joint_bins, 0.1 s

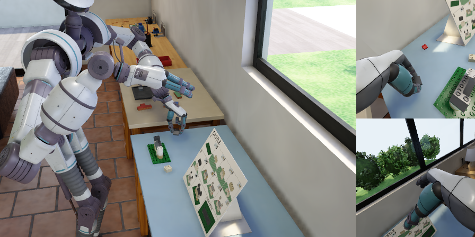R joints 19 61 32 126 -109 72 -110, 574 -440 630, 48 63 -60, 85 -52 14, 119, tips 21 -14 152, 30 130 154, 6 130 155. L joints 54 71 -83 125 18 -41 80, 481 235 83, -3 -22 -97, -99 11 0, 13, tips 21 -34 153, 23 -80 155, 9 -55 79. Torso joints 545. Base. Camera 771 -1630 1135, -13 88 -46, 99 15 0

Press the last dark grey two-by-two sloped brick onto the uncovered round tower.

128 128 128 128 128 128 128 255 128 128 128 128 128 128 128 128 128 123 120 131 136 119 106 143 0 128 128 128 128 128 128 128 128 128 128 128 128 128
